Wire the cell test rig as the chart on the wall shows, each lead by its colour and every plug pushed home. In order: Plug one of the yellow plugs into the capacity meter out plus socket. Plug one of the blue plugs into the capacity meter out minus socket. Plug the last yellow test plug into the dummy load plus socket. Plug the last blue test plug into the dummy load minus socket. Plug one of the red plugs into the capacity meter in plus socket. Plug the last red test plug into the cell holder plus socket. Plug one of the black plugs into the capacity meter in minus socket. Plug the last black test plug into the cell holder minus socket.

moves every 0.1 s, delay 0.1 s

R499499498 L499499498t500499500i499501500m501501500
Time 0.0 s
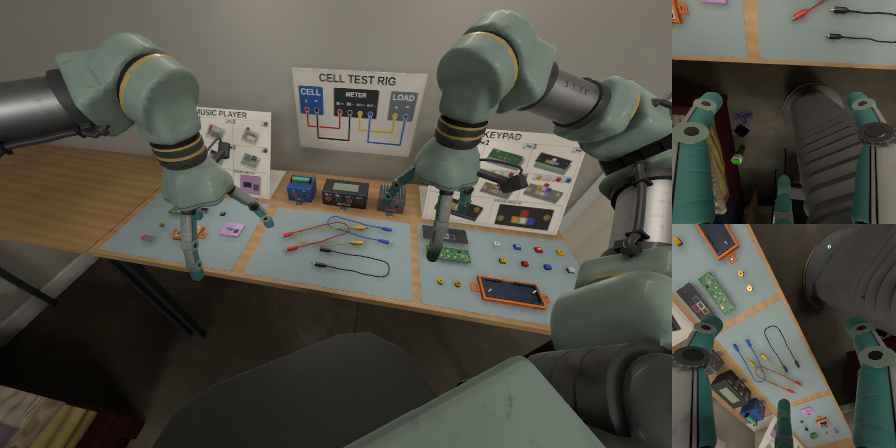C545 R537576329500600500407500463142t500418647i571541647m429541647e603539322 L445579324500600500593500537142t500582647i571459647m429459647e389525281

R500499499 L498501499500496500500t500491500i492505500m508505500
R502499499 L495504500500489500500t500488500i490506500m510506500
R504498500 L492509501500478500500t500489500i490505500m510505500
R507498501 L488513502500467500500t500492500i491505500m509505500
R508498502 L485516502500459500500t500494500i490505500m510505500
R509499502 L484518503500455500500t500495500i490506500m510506500
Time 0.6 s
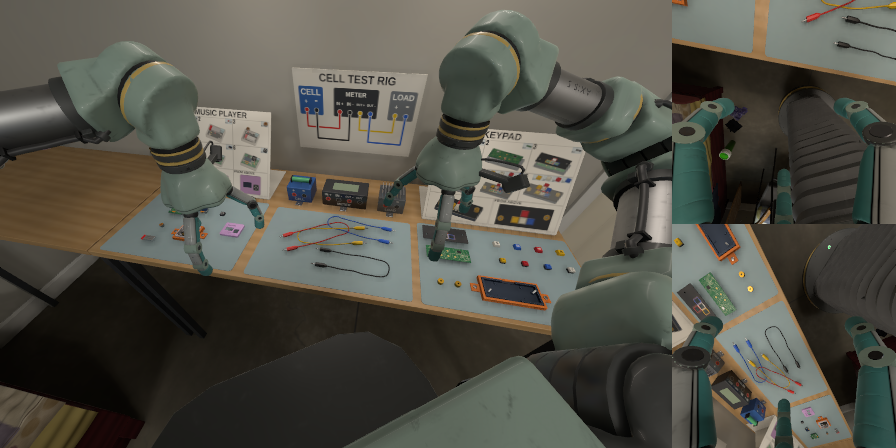C545 R538576330500600500407500463142t500418647i571541647m429541647e604540321 L444582324500600500585500553120t500568647i559466647m441466647e388527281

R509499502 L484519503500454500500t500495500i491506500m509506500
R509499502 L483519503501453500500t500493500i490506500m510506500
R509498503 L483519503501453500500t500492500i490506500m510506500
R509498503 L483519503500453500500t500492500i490506500m510506500
R509498503 L483519503500453500500t500492500i490506500m510506500
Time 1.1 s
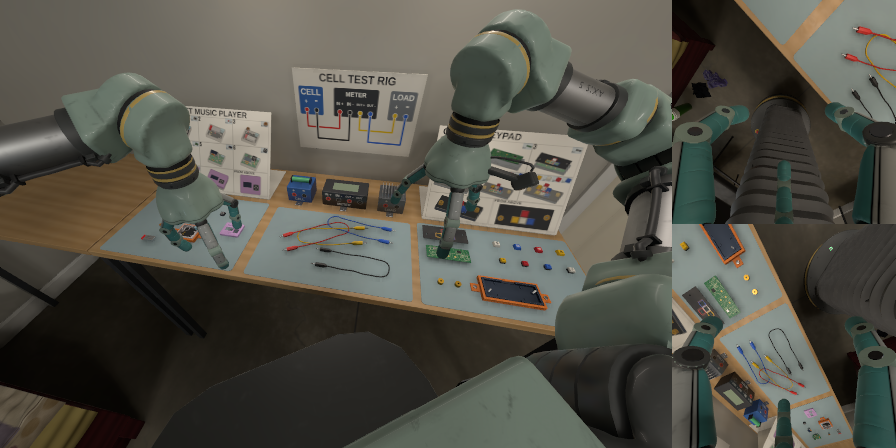C545 R542576331500600500407500463142t500418647i571541647m429541647e607540318 L437589326500600500538500592090t500558647i544475647m456475647e384535280

R509499502 L484519503500453500500t500492500i489506500m511506500
R509499502 L484519503500453501500t500492500i489506500m511506500e493527498
R509499502 L484519503500454501500t500489500i489506500m511506500e494527498
R509498502 L483520503500454500500t500488500i489506500m511506500e495525498
R509499502 L483520504500454500500t500488500i490506500m511506500e495525497
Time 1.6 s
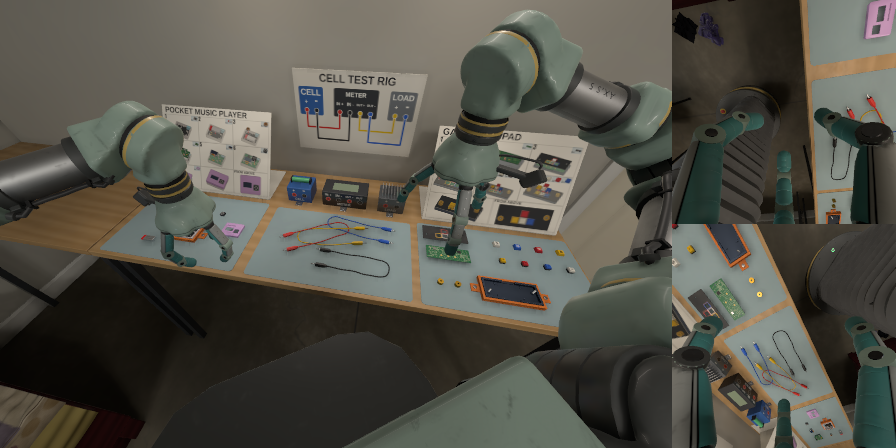C545 R546576333500600500407500463142t500418647i571541647m429541647e610541315 L431598328500600500476500597058t500545647i529483647m471484647e381544279

R509498502 L483519504500453500500t500487500i495503500m505503500
R509498502 L484518503500453500500t500487499i496503499m504503499
R509498503 L484519503500453500500t500490499i498501499m502501499
R509499502 L483519503500453500500t500491497i485508494m514508494
R509499502 L483519503500453501500t500497500i499500500m501500500
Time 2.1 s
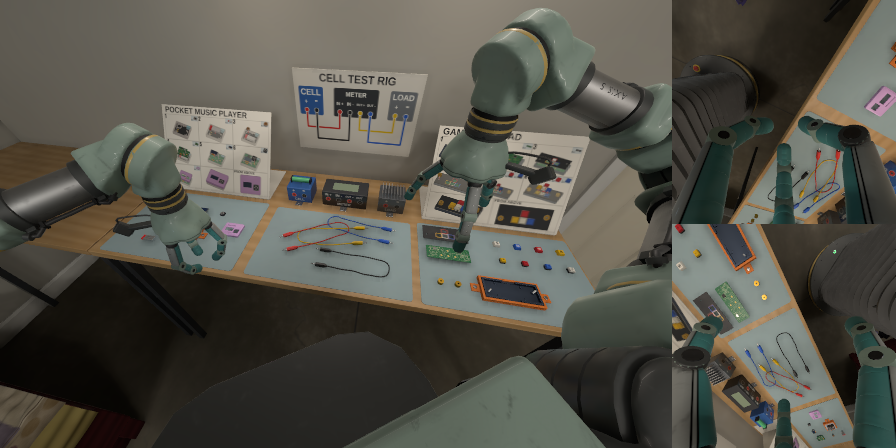C545 R550576334500600500407500463142t500418647i571541647m429541647e612541313 L425605330500600500423500564030t500526646i519489647m481489647e379553277

R509499502 L483519503500453501500t500492498i491505496m510505496
R509498503 L484519503500454501500t500482492i481511488m519511488
R509498503 L484520504501454500500t500499500i499501500m501501500
R508498502 L485518503501457500500t500506503i510494505m489494505
R507499501 L486516502501462500500
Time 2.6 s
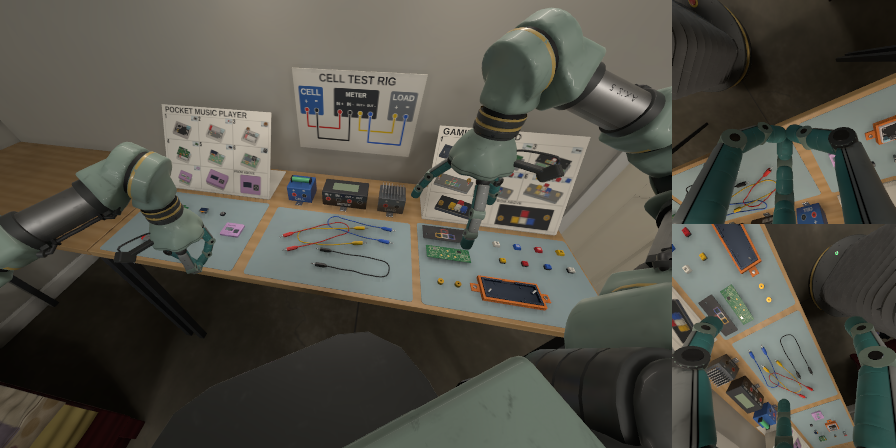C545 R553576336500600500407500463142t500418647i571541647m429541647e614541310 L419613332500600499400500506000t500511642i506498641m494498641e377562275

R505499501 L489511501500470500500i508495503
R504499500 L492508501500479500500
L495504500500487500500
L498502500500493500500
R500498499 L499500499
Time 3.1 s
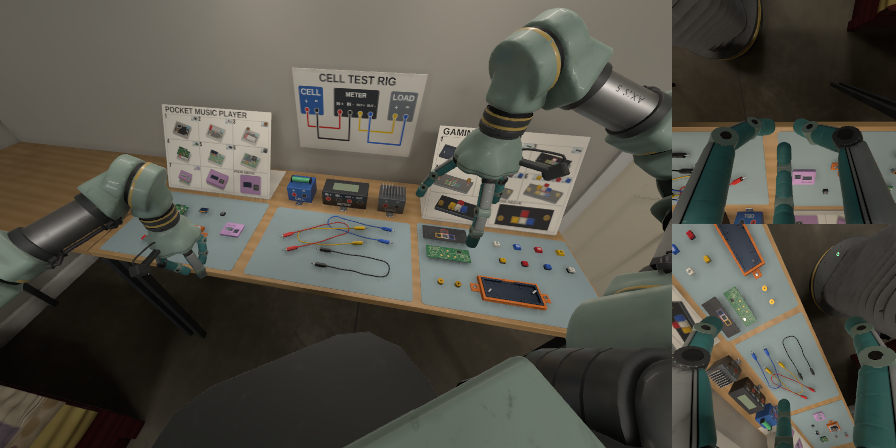C545 R556576336500600500407500463142t500418647i571541647m429541647e616542309 L414618333500600500406500466025t500521646i518490646m482490646e377568274

hold
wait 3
R499498498 L500498498
R499497497 L499498497
hold
L499498497
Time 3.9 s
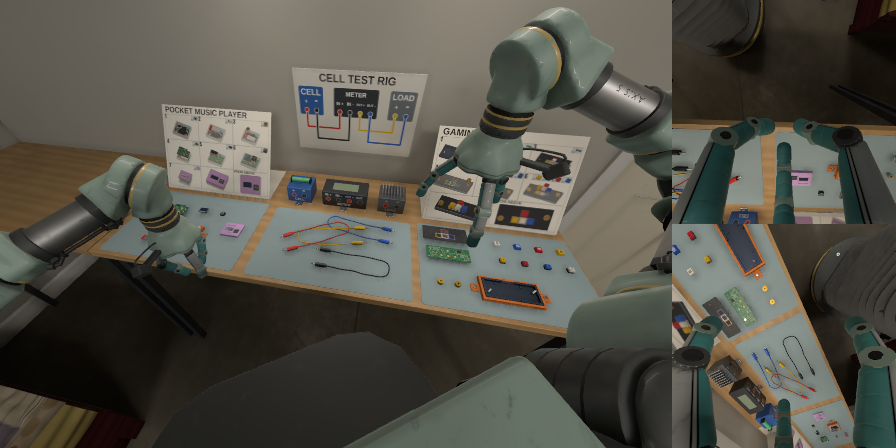C545 R556576336500600500407500463142t500418647i571541647m429541647e616542309 L414618333500600500407500464025t500521646i518490646m482490647e377568274

R499498498
hold
hold
B501500497
B505498486
B510496471
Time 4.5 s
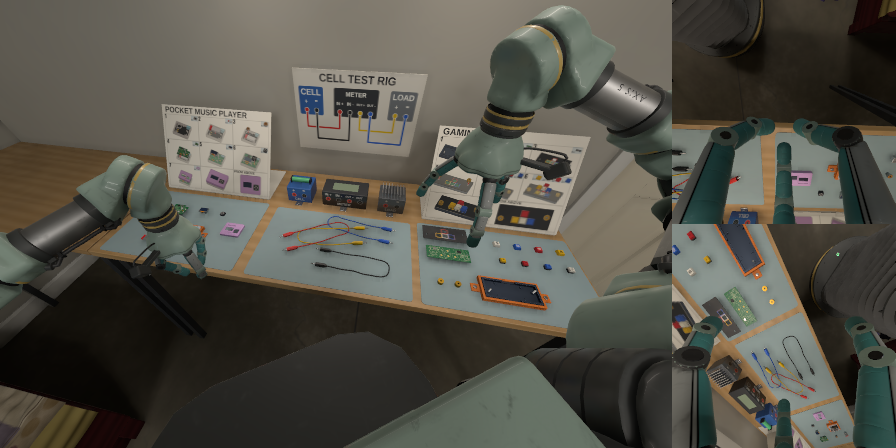C545 R556575336500600500407500463142t500418647i571541647m429541647e616542309 L414618332500600500407500464025t500521646i518490646m482490647e377568273

B515493454
B519491442
B523489431
B525489425
B525488421
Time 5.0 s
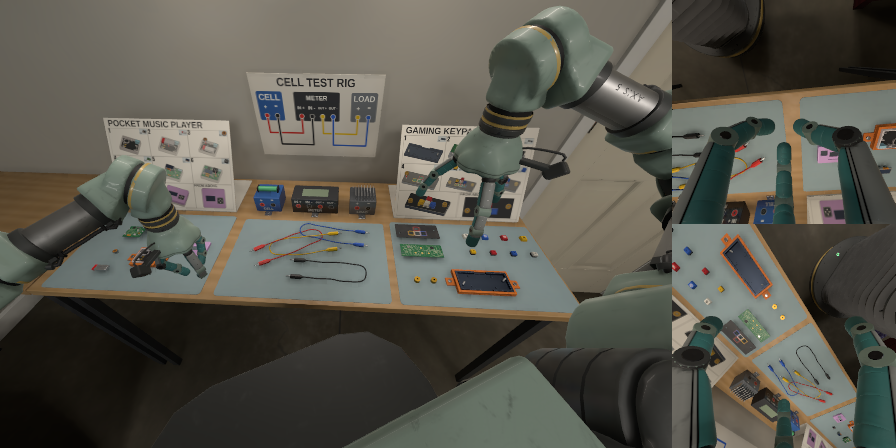C545 R556575337500600500407500463142t500418647i571541647m429541647e616542310 L414618333500600500407500464025t500521646i518490646m482490647e377568274

L500498498 B525488422
B524488426
B521490435
B517492446
B513494460
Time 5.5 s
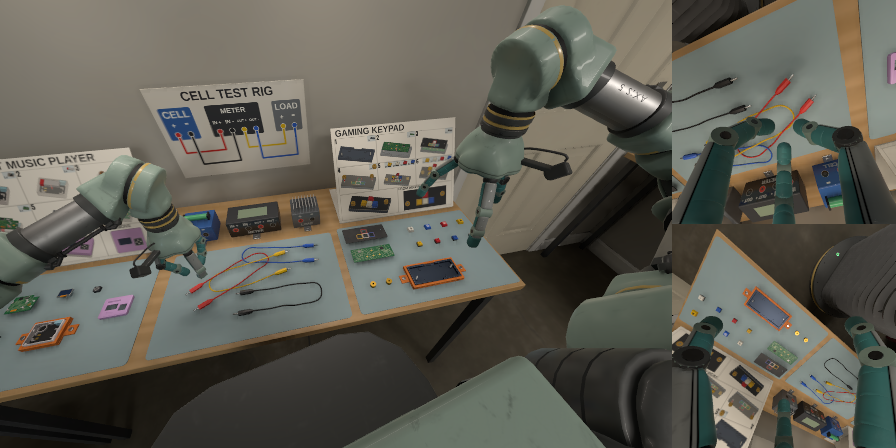C545 R556575336500600500407500463142t500418647i571541647m429541647e616542308 L414618332500600499407500464025t500521646i518490646m482490647e377568273

B508497475
hold
hold
hold
hold
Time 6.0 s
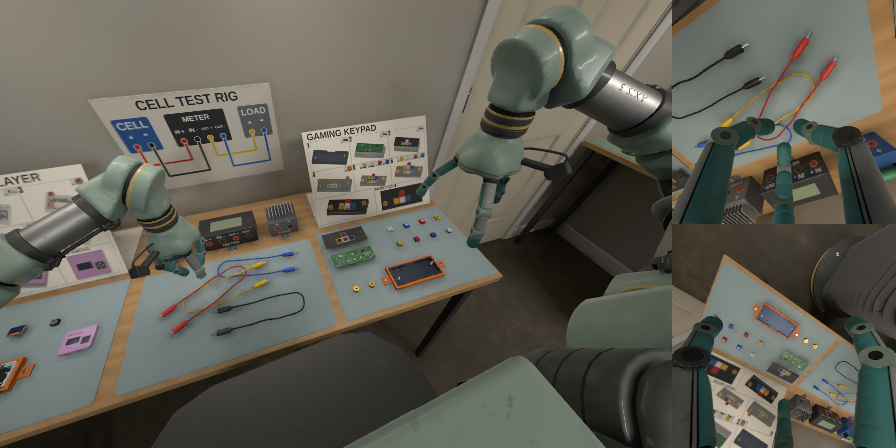C545 R556575336500600500407500463142t500418647i571541647m429541647e615541309 L414618332500600500407500464025t500521646i518490646m482490647e376568273

hold
L500499500
hold
hold
hold
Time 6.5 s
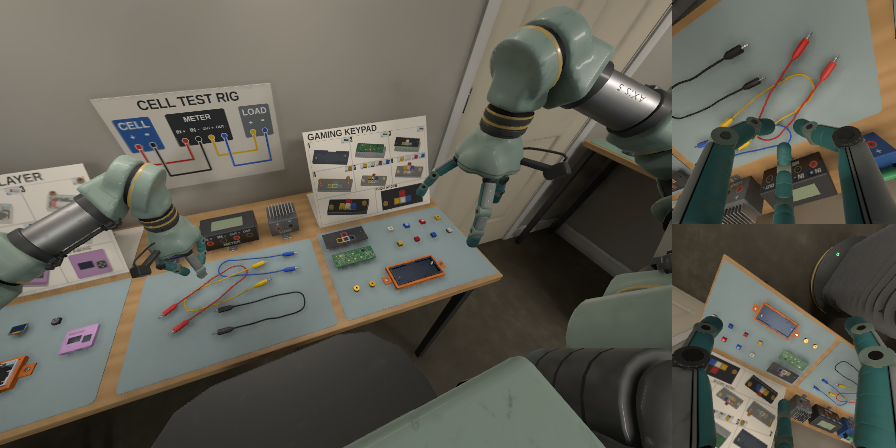C545 R556575336500600500407500463142t500418647i571541647m429541647e615542309 L414618332500600499407500464025t500521646i518490646m482490647e377568273

hold
hold
L508500505500506500500
L517502511501514499500
L531504520501526499500
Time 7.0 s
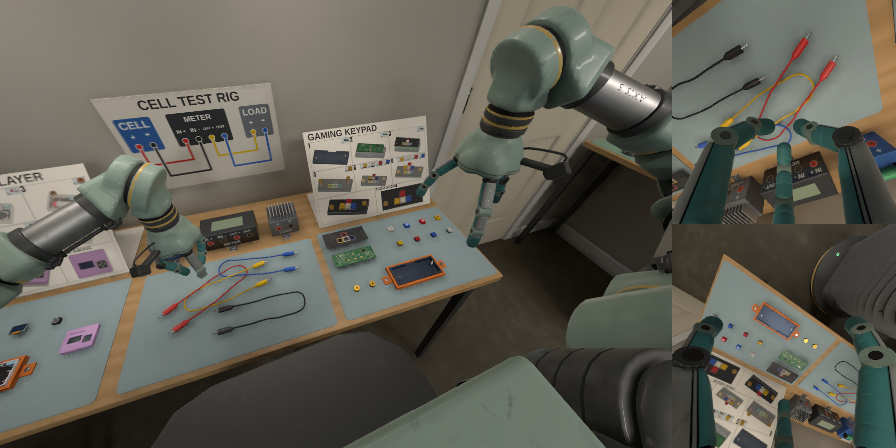C545 R556575336500600500407500463142t500418647i571541647m429541647e616542309 L415618333500600500406500466025t500521646i518490646m482490647e377568274

L540507527502536498500
L544508530502542498500
L543510530503545498500
R499498498 L539510527503546498500
L535512523503546498500
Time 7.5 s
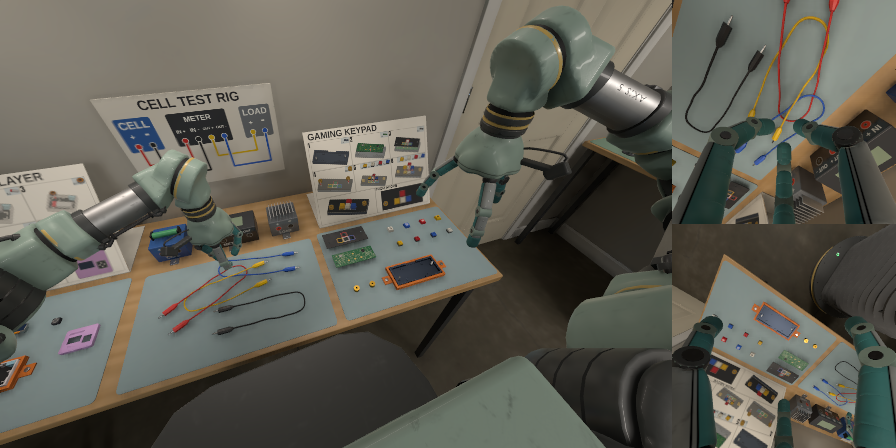C545 R556575336500600500407500463142t500418647i571541647m429541647e615542309 L430622344503600501401502515025t500521646i518490646m482490647e388567284

L530512520504546499500
L526514517504546499500
L521514513505547499500
L516515510504546499500
L510514506504541499500
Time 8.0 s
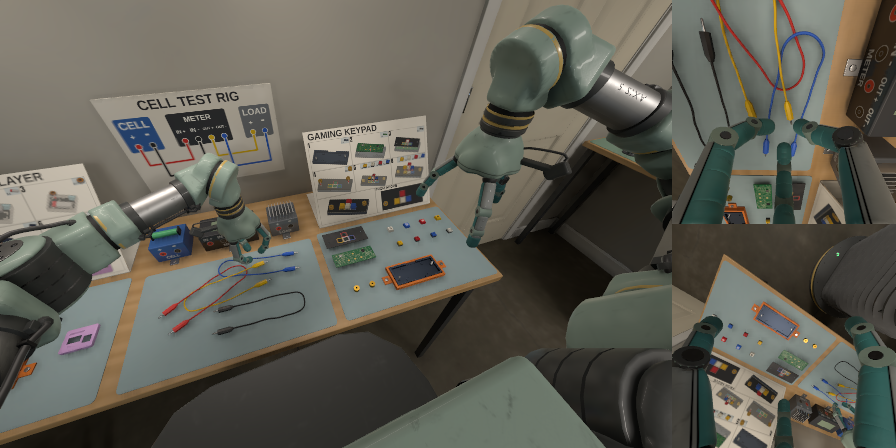C545 R555575336500600500407500463142t500418647i571541647m429541647e615541309 L441627352505600503429502570025t500521646i518490646m482490647e398566291

L506512503503534499500
L503509501503526499500
L501506500502518499500
L500503499502511500500
hold
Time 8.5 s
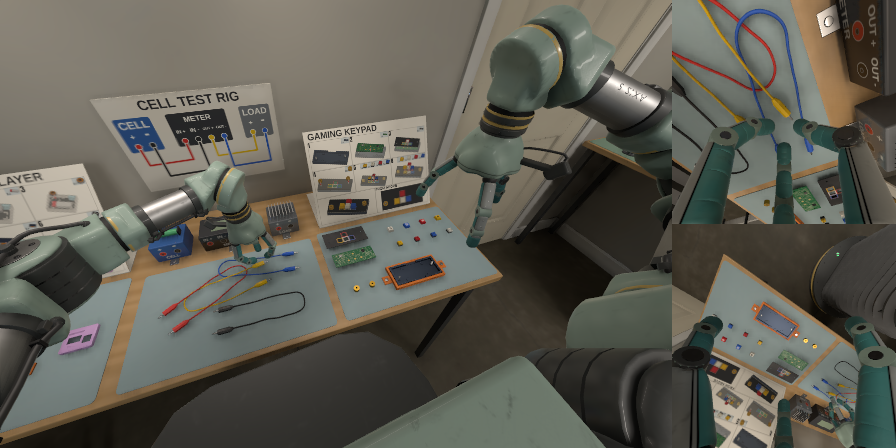C545 R555575336500600500407500463142t500418647i571541647m429541647e615541309 L444632353508600504463499593025t500521646i518490646m482490647e401568292

hold
hold
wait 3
L496503498499499501500
L493507497498498502500
L490513495498497504500
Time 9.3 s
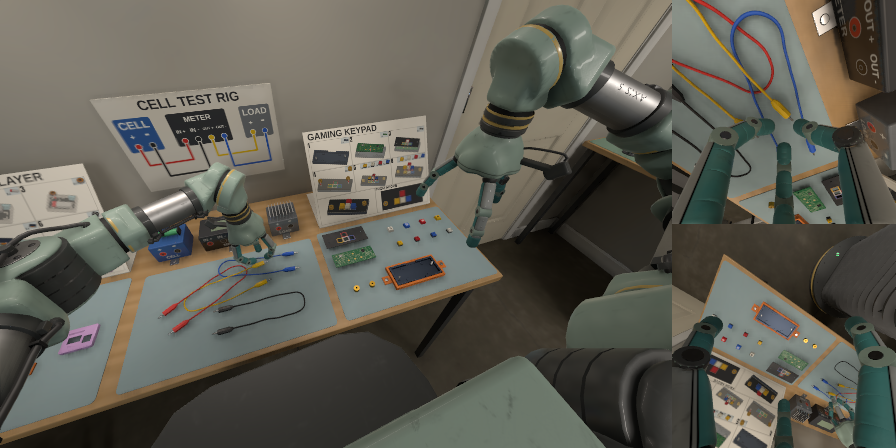C545 R555575336500600500407500463142t500418647i571541647m429541647e615541309 L443633353507600504466499594025t500521646i518490646m482490647e400568292

L490516495498497504500
L492518495498498503500
L494518497
L497516498499499501500
L499512499
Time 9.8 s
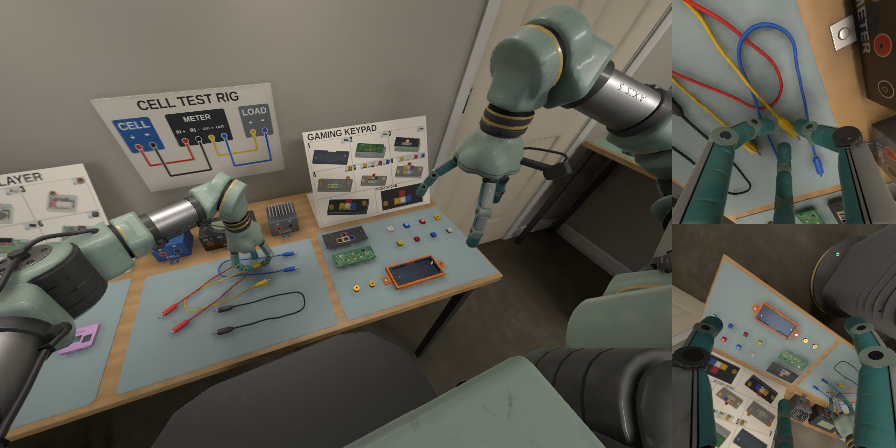C545 R555575336500600500407500463142t500418647i571541647m429541647e615541309 L440640352503600501463500593025t500521646i518490646m482490647e401570292

hold
hold
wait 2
Lt500497500i497502500m504502500
Lt500496500i496502500
Lt500496500i496502500m504502500
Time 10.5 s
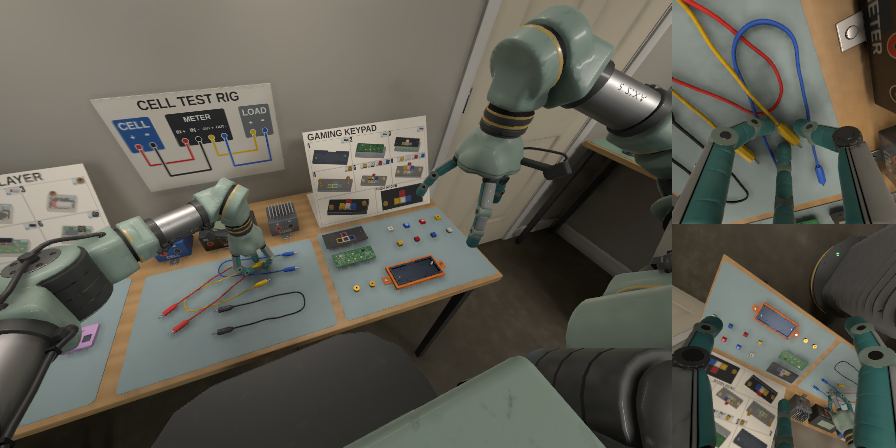C545 R555575336500600500407500463142t500418647i571541647m429541647e615541309 L440642352503600501462500593024t500520646i518490646m482490647e402572292

Lt500496500i496502500m505503500
Lt500496500i496502500
Lt500501500i498501500m505503500
Lt500493497i491506495m509506495
Lt500485492i482511488m518511488
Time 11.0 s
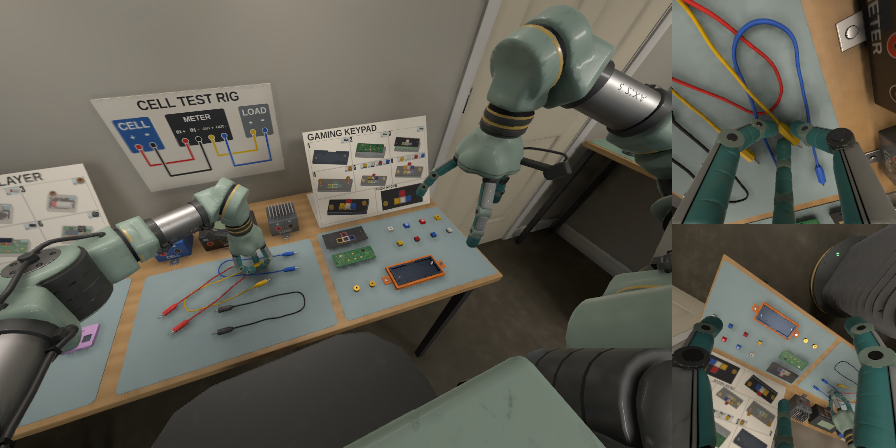C545 R555575336500600500407500463142t500418647i571541647m429541647e615541309 L440642352503600501462500593015t500516647i513492647m488492647e402572292

Lt500478488i476515482m523514482
Lt500479487i482513486m516513486
Lt500479489i481514485m515514487
Lt500481489m515515487
hold
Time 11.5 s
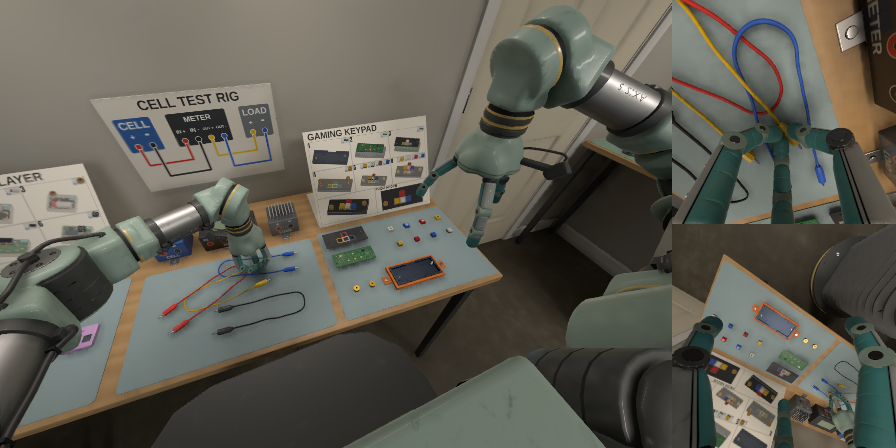C545 R555575336500600500407500463142t500418647i571541647m429541647e615541309 L440642352503600501462500593004t500513645i506493644m495494644e402572292

Lt500482490m518514484
hold
L499497498
L499492498
L499485498501498500500
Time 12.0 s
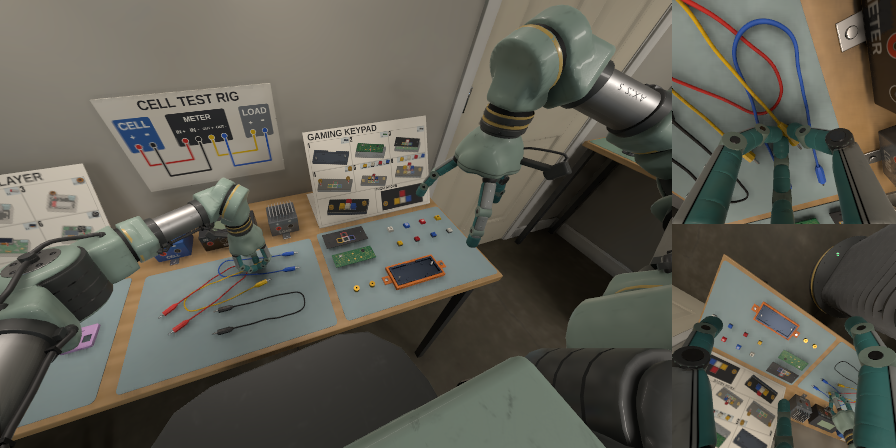C545 R555575336500600500407500463142t500418647i571541647m429541647e615541309 L440642352503600501462500593004t500513645i506493644m495493644e402572292

L498479497501491499500e494496497
L497475495502482498500
L494475492503470496500
L491477489504461495500
L488482486504456493500
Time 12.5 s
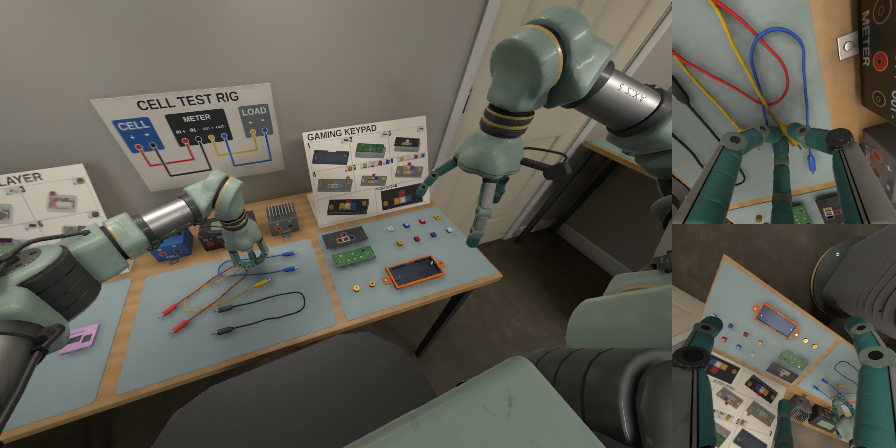C545 R555575336500600500407500463142t500418647i571541647m429541647e615541309 L439635351504600503449499586004t500513645i506493644m495493644e398570290

L487487484504453492500
L485491483503453491500
L485495483502453491500
L485498484502453490500
L486500486501455489500
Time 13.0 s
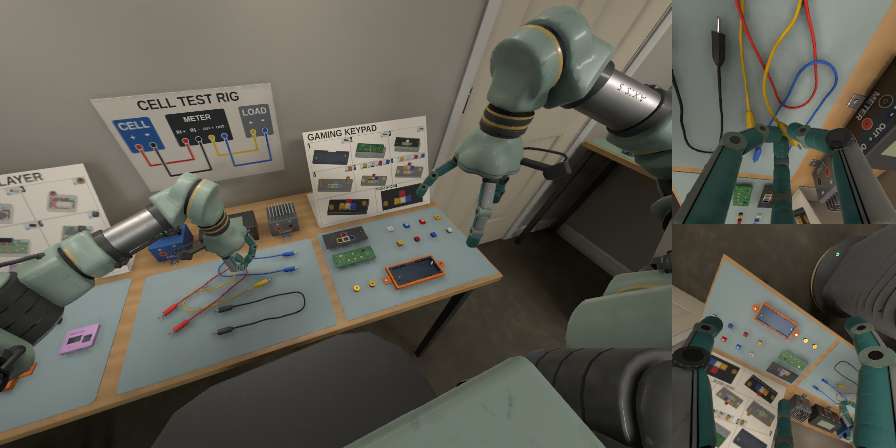C545 R556575336500600500407500463142t500418647i571541647m429541647e615542309 L435630346509599512409504541004t500513645i506493644m495493644e388575282

L489501489501460490500
L492502493501468491500
L496502497500477493500
L498501499500484495500
hold
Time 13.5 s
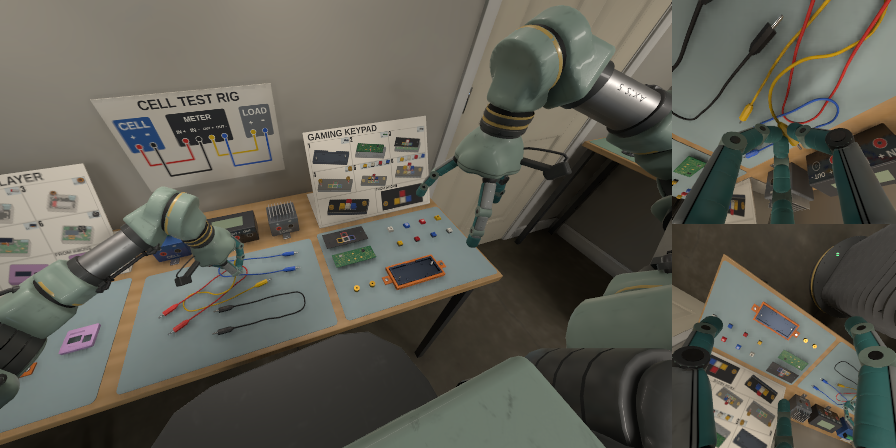C545 R556575336500600500407500463142t500418647i571541647m429541647e616542309 L431631343514597520402516491004t500513645i506493644m495493644e383583274

L499499499
hold
hold
hold
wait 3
L497500509
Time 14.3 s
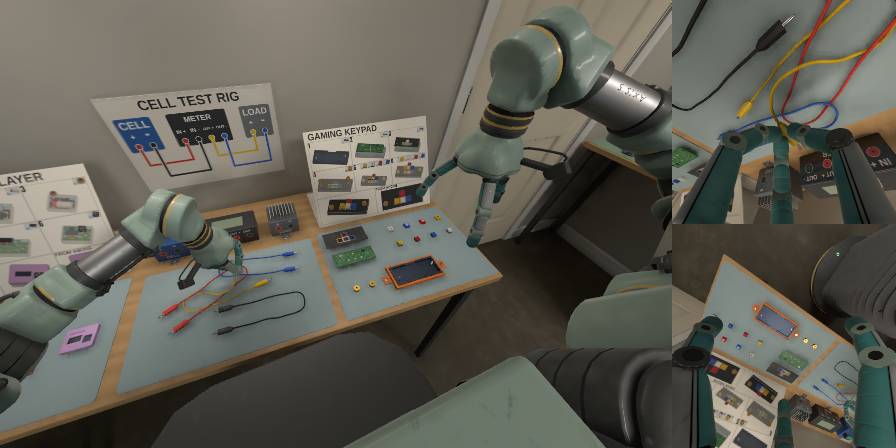C545 R556575336500600500407500463142t500418647i571541647m429541647e615542309 L431631343515597521403518483004t500513645i506493644m495493644e383585273

L493502519500499499500
L490504532499499499500
L487506539498498499500
L487509541498498499500
L488512538
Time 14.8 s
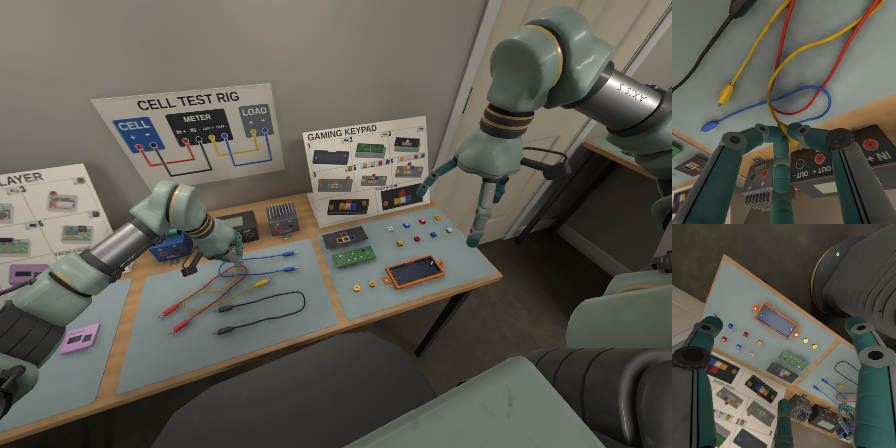C545 R556575336500600500407500463142t500418647i571541647m429541647e615542309 L428633353515597519404519482004t500513645i506493644m495493644e387583277

L490511531
L492507524
L493503517
L495501512
L497499508
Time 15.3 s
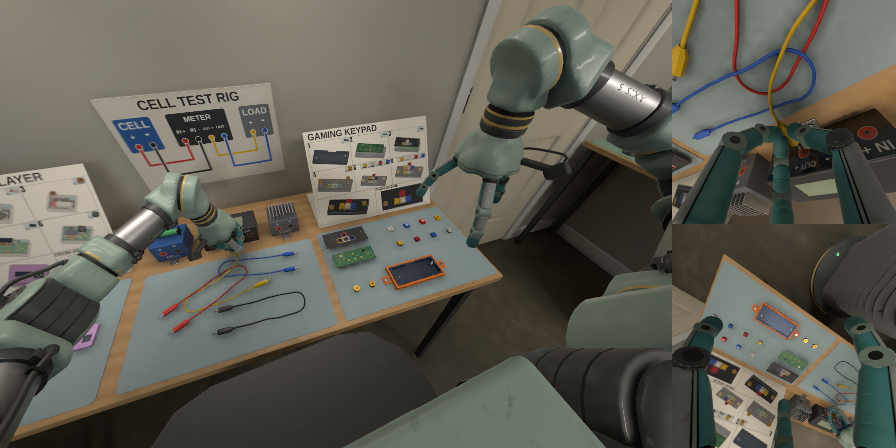C545 R556575336500600500407500463142t500418647i571541647m429541647e615542309 L424637364516597518404519480004t500513645i506493644m495493644e395582285

L498499505
L498498503
hold
hold
hold
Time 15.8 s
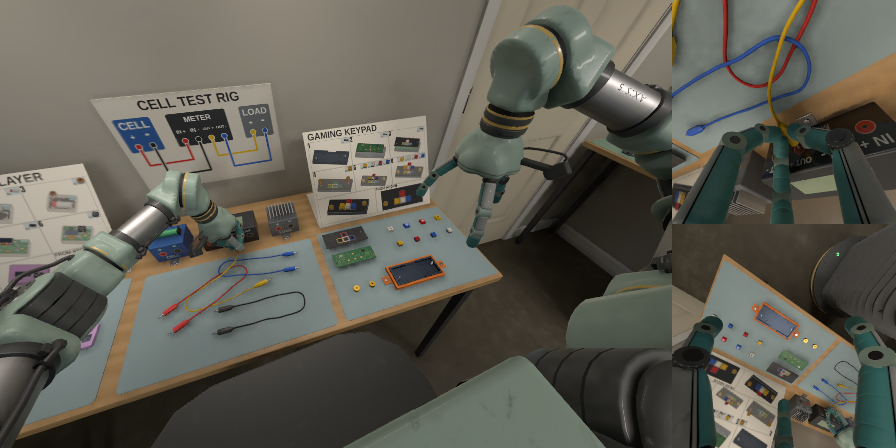C545 R556575336500600500407500463142t500418647i571541647m429541647e615542309 L424637366516597518404519480004t500512645i506493644m495493644e397581287

Lt500479487i477517480m521517480
L499497500502499500500t500477485i475518477m524518477
L499495502505498501500t500476485i474519476m525518476
L498495503506498501500
L498494504507498502500
L498496504507498502500m524519476
